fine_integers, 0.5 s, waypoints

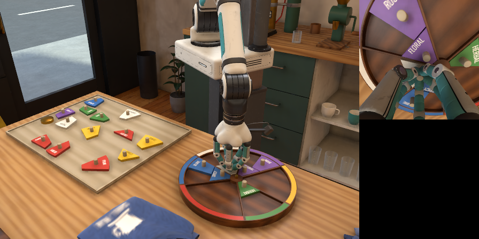R 301 522 44, 0 0 -100, 99 11 0, 8, tips 0 -10 146, 11 -4 146, 8 11 146, -7 10 147, -10 -3 147. Base. Camera 803 1179 637, -40 -79 -47, -88 47 -3
30067,52225,4443,20919,23427,-30,771,0,-989,14647,1144,-364,14602,791,1083,14641,-709,1001,14666,-992,-273,14694,0,0,0

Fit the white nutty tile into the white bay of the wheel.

30062,52445,4244,20921,23427,-21,990,0,-1098,14652,1255,-366,14607,794,1193,14648,-716,1109,14671,-1102,-279,14701,1,2,0
